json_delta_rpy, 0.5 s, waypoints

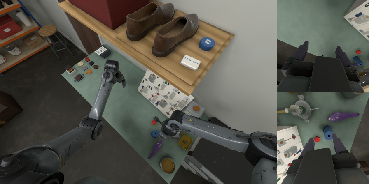R 355 -106 128, 0 0 -100, -97 23 0, 64. L 553 326 208, 0 0 -100, 0 -100 0, 94. Base. Camera 217 23 934, 40 16 -90, 37 -93 0

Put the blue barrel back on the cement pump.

{"right": {"position": {"x": -17.0, "y": 35.1, "z": -39.9}, "rotation": {"roll": 0.3, "pitch": 0.2, "yaw": 2.8}}, "left": {"position": {"x": 0.1, "y": -0.2, "z": 0.3}}, "base": {"forward": 0.0, "left": -0.2, "turn_left": 0.0}}
